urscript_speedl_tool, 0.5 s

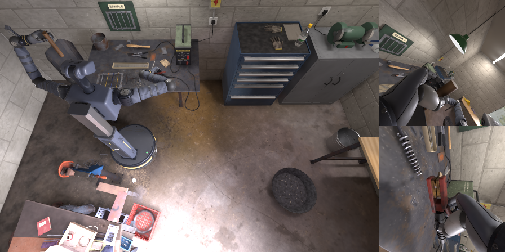R -292 1364 1143, 71 70 5, -11 3 99, 23, tips 16 27 125, 21 65 126, 5 64 125, -12 59 121, -27 61 109. L -968 861 1050, 92 0 -40, -40 0 -92, 22, tips 15 -28 124, 20 -65 125, 4 -65 126, -13 -65 122, -28 -58 108. Base. Camera 2280, -1 91 41, 100 1 0

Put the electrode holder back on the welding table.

speedl(in_tool([-0.001, 0.007, 0.155, -0.04, -0.06, 0.43]), a=5) # right
rq_move(232) # right
set_thumb([0.000, 0.000, 0.000]) # right
set_index([0.000, 0.000, 0.000]) # right
set_middle([0.000, 0.000, 0.000]) # right
set_ring([0.000, 0.002, 0.001]) # right
set_little([0.000, 0.000, 0.000]) # right
speedl(in_tool([0.000, -0.001, -0.001, 0.00, 0.00, 0.00]), a=5) # left
rq_move(238) # left
set_thumb([0.000, 0.000, 0.000]) # left
set_index([0.000, 0.000, 0.000]) # left
set_middle([0.000, 0.000, 0.000]) # left
set_ring([-0.002, 0.002, -0.001]) # left
set_little([0.000, -0.005, 0.002]) # left
set_base([0.000, 0.000, 0.000])
